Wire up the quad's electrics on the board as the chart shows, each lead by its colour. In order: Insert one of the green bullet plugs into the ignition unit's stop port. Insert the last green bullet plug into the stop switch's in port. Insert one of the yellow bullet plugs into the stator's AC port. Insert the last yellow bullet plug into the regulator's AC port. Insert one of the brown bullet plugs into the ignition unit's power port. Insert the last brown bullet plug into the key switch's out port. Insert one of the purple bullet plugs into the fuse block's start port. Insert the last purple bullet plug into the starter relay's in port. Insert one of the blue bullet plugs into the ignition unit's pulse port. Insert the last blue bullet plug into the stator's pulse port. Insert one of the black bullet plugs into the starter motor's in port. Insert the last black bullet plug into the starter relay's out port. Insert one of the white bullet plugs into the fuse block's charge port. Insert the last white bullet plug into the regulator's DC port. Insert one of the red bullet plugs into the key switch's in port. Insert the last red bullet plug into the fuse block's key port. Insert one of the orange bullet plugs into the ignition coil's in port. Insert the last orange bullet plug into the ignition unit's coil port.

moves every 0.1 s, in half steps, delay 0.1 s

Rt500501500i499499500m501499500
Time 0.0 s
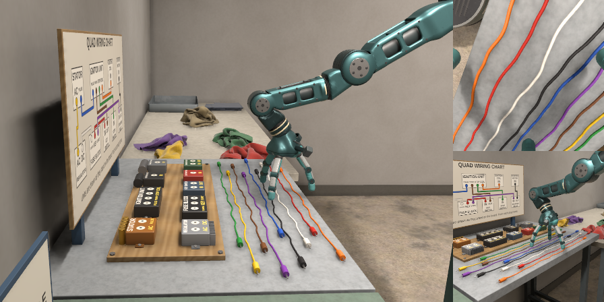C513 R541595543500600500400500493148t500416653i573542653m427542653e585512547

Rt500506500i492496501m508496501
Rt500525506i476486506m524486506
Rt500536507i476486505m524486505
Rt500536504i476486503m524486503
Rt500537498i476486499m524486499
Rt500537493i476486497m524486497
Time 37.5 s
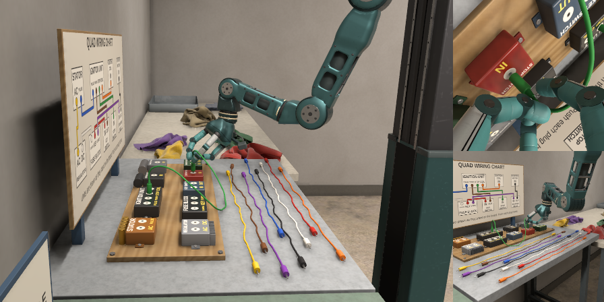C513 R478585572436568464441427466017t500515630i516509652m484509652e563545559

Ri483490492m517490492
Rt500500502i484491492m516490492
Ri484491489m516491489
Rt500499502i481489486m519489486
Rt500498503
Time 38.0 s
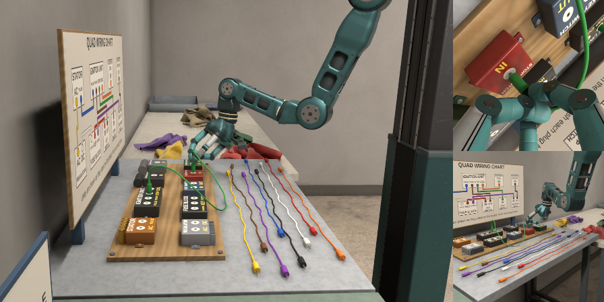C513 R478585572436568464441427466006t500515631i508505650m491505651e563545559

Rt500499501
Rt500500498
hold
hold
hold
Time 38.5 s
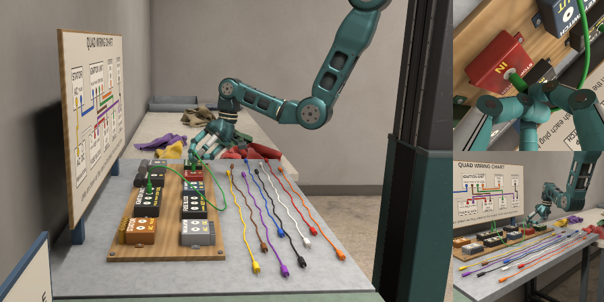C513 R478585572436568464441427466005t500515630i508504650m492505651e563545559

R497504500
R496508499
R497514497
R499522499
R500528500
R501532499
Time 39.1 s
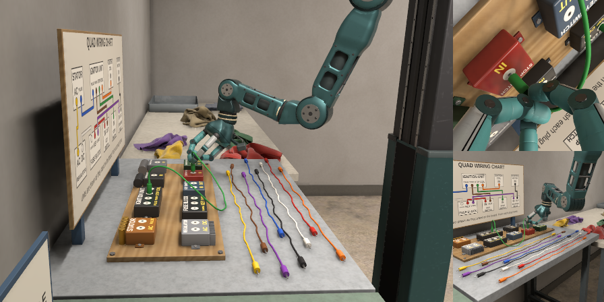C513 R478586572436567464442426466006t500515630i508504650m491505650e563545559

R501538499
R500538497
R500530500t500498503
R501526499t500498505
R501510499
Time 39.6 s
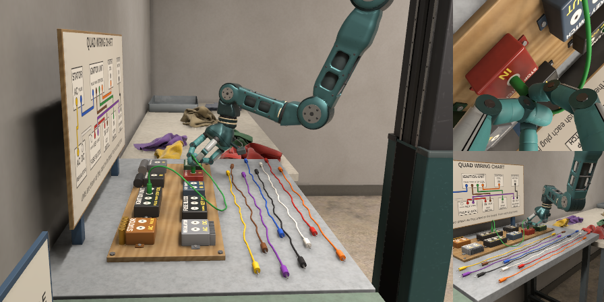C513 R478588572435567463443425466007t500517628i508505649m492505649e563545559

R500494500t500498504
R500492500t500498500
hold
hold
hold
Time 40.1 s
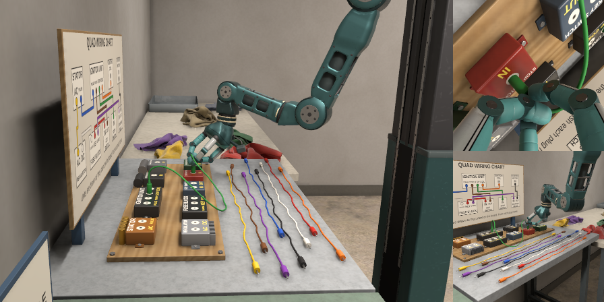C513 R478587572437568464441427466006t500516630i508504649m492505650e563545559

hold
hold
R499494501
R500492500
hold
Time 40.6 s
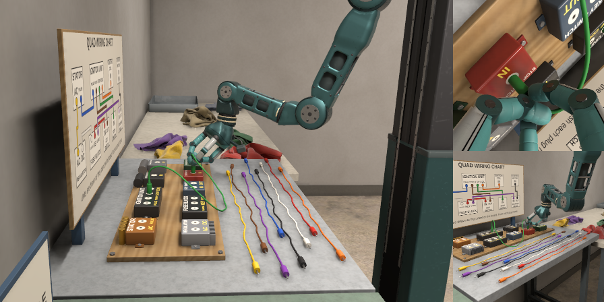C513 R478587572437568464441427466006t500515629i508504650m492505650e563545559

hold
R501494501
hold
R501498501
R501506501
R501512501
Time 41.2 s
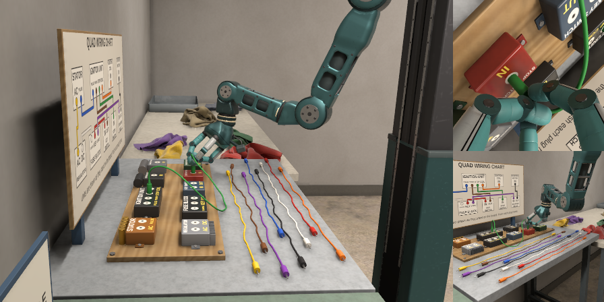C513 R477587572437568464441427466006t500516629i508504650m492505650e563545559

R503520500
R503522500
hold
R503512500
R503498500
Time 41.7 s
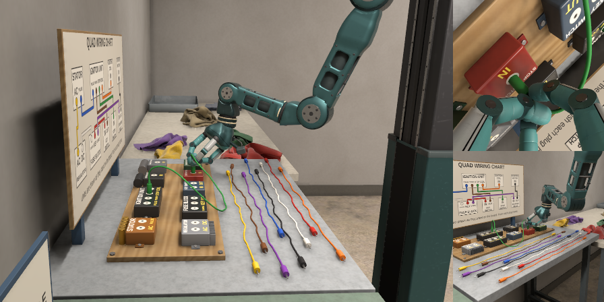C513 R477588572435567464442426466006t500515629i508505650m492504650e563545559

R503490500
hold
hold
hold
hold
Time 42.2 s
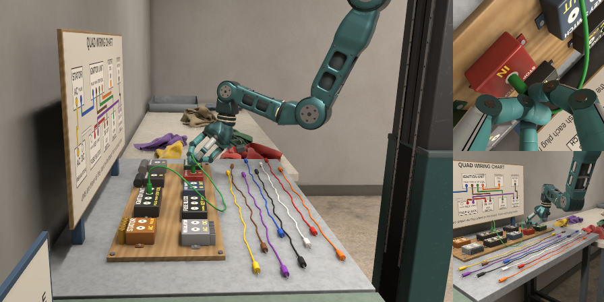C513 R477587572437568464441427466005t500515629i508504650m492504650e563545559

hold
Rt500499502i510506499m490506499
Rt500499503
Ri510506499m490506499
Rt500500502i506503502m495503502
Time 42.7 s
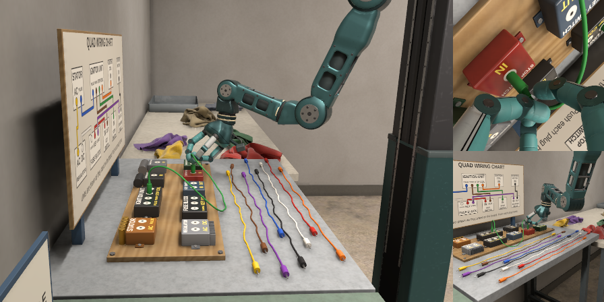C513 R477586572436568464441427466015t500514632i515508648m485508649e563545559

Rt500499502i499500503m501500503
Rt500500501i497498503m503498503
Rt500500498i496498502
hold
Rt500500498m502499500
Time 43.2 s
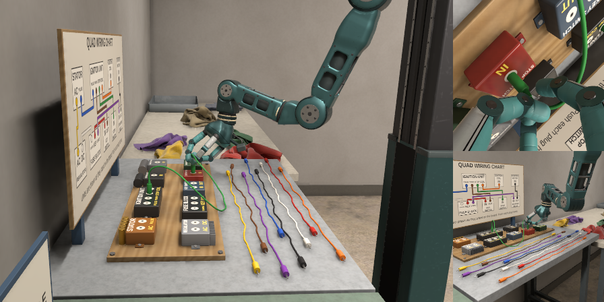C513 R478586572436568464441427466017t500515632i516509652m485509652e563545559

hold
hold
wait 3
R500502500
Rt500500501
hold
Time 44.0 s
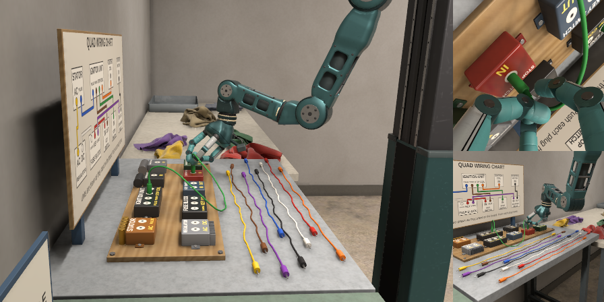C513 R478587572436568464441427466015t500515630i514508652m486508652e563545559

Rt500499502
Rt500499502
R508492503499500501500t500499503
R522478512496500507500t500498503
R542458526491500514500t500499501
R560440536488500522500t500500498
